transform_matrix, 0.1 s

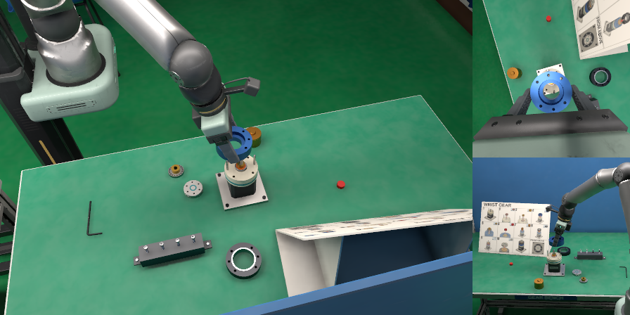R 395 -437 188, 30 -4 -95, -18 -98 -2, 77. Camera 291 -962 827, 13 60 -79, 97 -23 -2
matrix: 0.937 -0.184 0.295 0.395 -0.182 -0.983 -0.036 -0.437 0.297 -0.020 -0.955 0.188; gripper: 0.077

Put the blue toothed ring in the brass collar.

matrix: 0.942 -0.075 0.328 0.409 -0.070 -0.997 -0.027 -0.437 0.329 0.003 -0.944 0.170; gripper: 0.067
